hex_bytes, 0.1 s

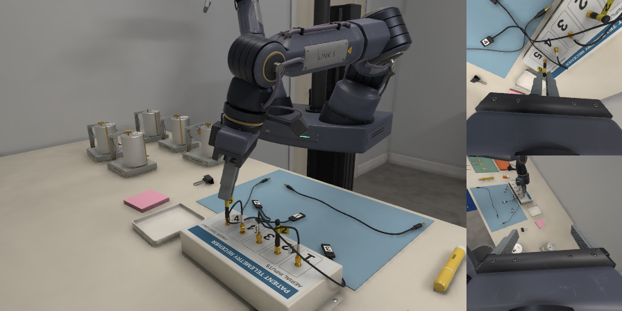R -127 -125 1021, -11 59 -80, -90 -40 -17, 110. L -21 240 532, -25 97 8, -27 1 -96, 7. Camera 346, -1 32 95, 100 4 0

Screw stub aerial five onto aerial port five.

7FF8007FF8008008000007FE7FF8007EB8087C7E55
